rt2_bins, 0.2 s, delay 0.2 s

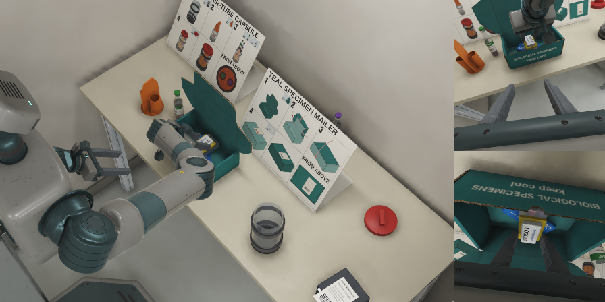R 660 140 851, 61 0 -79, 0 100 0, 50. L 379 211 915, 75 -14 -64, -18 -98 0, 68. Base. Camera -74 -898 2697, 35 43 -83, 76 -64 -1

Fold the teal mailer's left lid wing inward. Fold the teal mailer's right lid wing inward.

0 116 127 156 130 129 119 156 150 135 148 128 125 107 120 128 128 128
